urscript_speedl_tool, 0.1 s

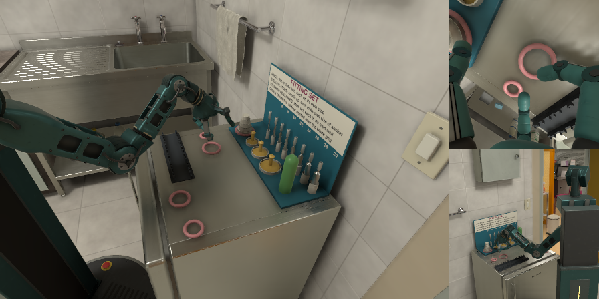R -35 521 775, 21 97 10, -88 24 -42, 78, tips 0 -85 153, 24 14 136, -25 14 137. Base. Camera 588, 1 61 79, 100 -2 0

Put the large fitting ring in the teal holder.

speedl(in_tool([0.011, 0.086, 0.076, -0.06, -0.01, 0.10]), a=5)
rq_move(122)
set_thumb([0.000, 0.000, 0.000])
set_index([0.000, 0.000, 0.000])
set_middle([0.000, 0.000, 0.000])
set_base([0.000, 0.000, 0.00])
